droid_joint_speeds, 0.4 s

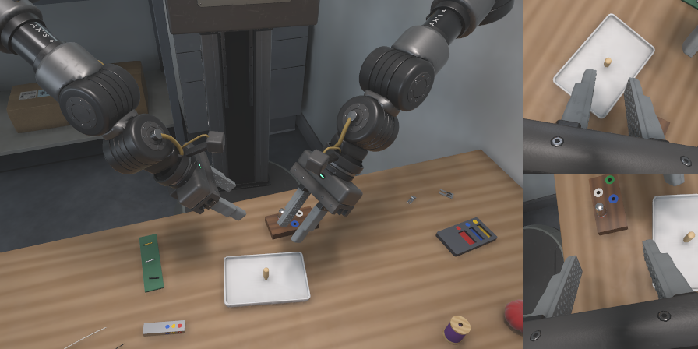R joints 98 29 -123 90 -25 28 66, 560 -90 118, -9 64 -76, 99 13 -1, 62. L joints 93 17 -113 82 -30 6 92, 641 1 117, 24 -57 -79, -93 -38 0, 30. Torso joints 678. Camera 1049 -128 650, -71 13 -69, 17 98 1

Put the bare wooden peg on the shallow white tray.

[0.00, 0.00, 0.00, 0.00, 0.00, 0.00, 0.00, 0.44, 0.03, 0.03, 0.02, 0.05, -0.03, 0.00, 0.01, 0.73, 0.000]
